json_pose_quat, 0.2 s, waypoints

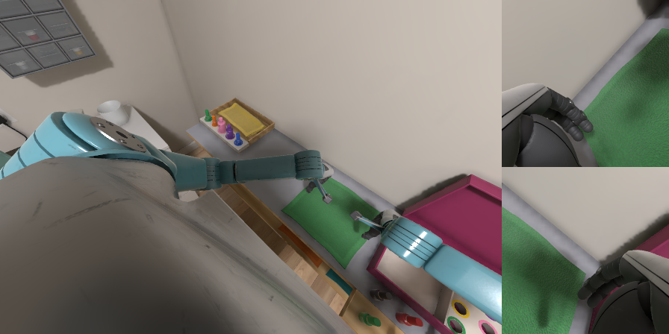R 469 -113 45, 0 0 -100, 99 -14 0, 50, tips 15 14 125, 21 79 126, 4 80 125. L 478 96 46, 0 0 -100, -99 12 0, 50, tips 15 -15 124, 21 -79 125, 4 -79 125. Base. Camera 101 51 583, 41 41 -82, 71 -71 0
{"right": {"position": [0.469, -0.113, 0.045], "rotation": [0.000, -0.755, -0.656, 0.002], "gripper": 0.050, "thumb": [0.015, 0.014, 0.125], "index": [0.021, 0.079, 0.126], "middle": [0.004, 0.080, 0.125]}, "left": {"position": [0.478, 0.096, 0.046], "rotation": [0.001, -0.661, 0.750, 0.001], "gripper": 0.050, "thumb": [0.015, -0.015, 0.124], "index": [0.021, -0.079, 0.125], "middle": [0.004, -0.079, 0.125]}, "base": [0.000, 0.000, 0.000]}

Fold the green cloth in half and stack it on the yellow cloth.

{"right": {"position": [0.469, -0.111, 0.027], "rotation": [0.000, -0.754, -0.657, 0.001], "middle": [0.005, 0.080, 0.125]}, "left": {"position": [0.478, 0.098, 0.028], "rotation": [0.001, -0.662, 0.750, -0.001], "thumb": [0.015, -0.014, 0.124]}}
